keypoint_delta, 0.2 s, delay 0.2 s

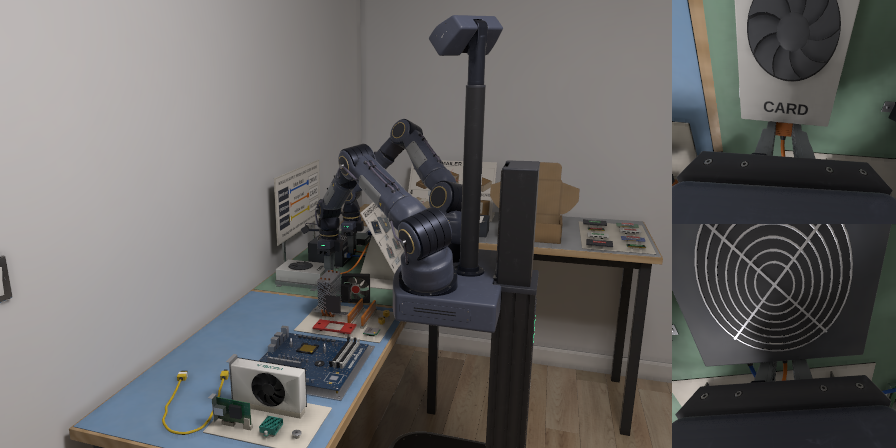R 50 703 2185, 3 100 0, 34 0 94, 20. L -37 703 1945, -2 100 -3, 34 4 94, 22. Base. Camera 748, -1 26 96, 100 2 0

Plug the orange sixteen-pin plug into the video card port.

R501500500497500486505500509 L502500500504500510496499488 B500500500
